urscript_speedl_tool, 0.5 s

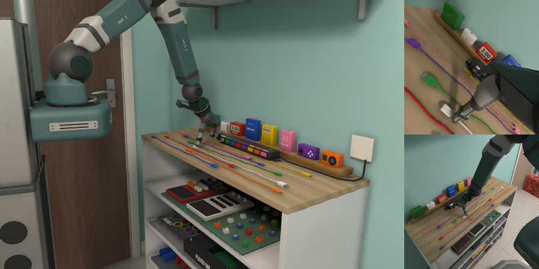R 31 356 1322, -6 100 2, 77 3 64, 71, tips 15 -12 123, 15 103 125, 6 44 74. Base. Camera 376, 0 24 97, 100 -1 0

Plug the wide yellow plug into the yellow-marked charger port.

speedl(in_tool([0.028, 0.003, 0.001, 0.01, 0.02, -0.02]), a=5)
rq_move(63)
set_thumb([0.000, 0.000, 0.000])
set_index([0.000, 0.002, -0.001])
set_middle([0.000, 0.000, 0.000])
set_base([0.000, 0.000, 0.000])
